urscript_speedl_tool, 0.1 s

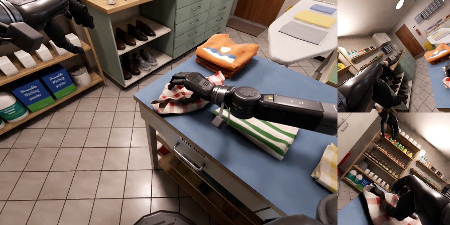R 41 400 406, -55 74 38, -61 -67 43, 44, tips 15 17 124, 21 76 125, 4 77 125, -13 77 122, -28 79 109. L -195 187 374, 18 82 54, -27 57 -78, 50, tips 15 -14 124, 21 -79 125, 4 -79 125, -13 -80 121, -28 -81 110. Base. Head -17 46. Camera 1309, 2 78 62, 100 -3 0

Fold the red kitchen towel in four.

speedl(in_tool([0.001, 0.014, 0.013, 0.00, 0.00, 0.00]), a=5) # right
rq_move(137) # right
set_thumb([0.000, 0.000, 0.000]) # right
set_index([0.000, 0.000, 0.000]) # right
set_middle([0.000, 0.000, 0.000]) # right
set_ring([0.000, 0.000, 0.000]) # right
set_little([0.000, 0.000, 0.000]) # right
speedl(in_tool([-0.005, 0.000, 0.003, 0.00, 0.00, 0.00]), a=5) # left
rq_move(121) # left
set_thumb([0.000, 0.000, 0.000]) # left
set_index([0.000, 0.000, 0.000]) # left
set_middle([0.000, 0.000, 0.000]) # left
set_ring([0.000, 0.000, 0.000]) # left
set_little([0.000, 0.000, 0.000]) # left
set_base([0.000, 0.000, 0.00])
set_head([0.00, 0.00])
